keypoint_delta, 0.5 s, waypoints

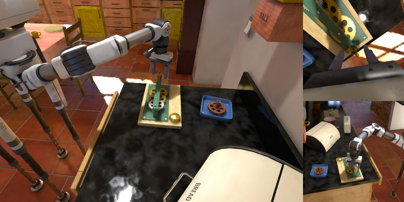R 41 441 725, 0 100 0, -84 0 55, 60. Base. Camera 546, 0 65 76, 100 0 0

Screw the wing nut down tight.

R474447495506499510494499489 B500500500
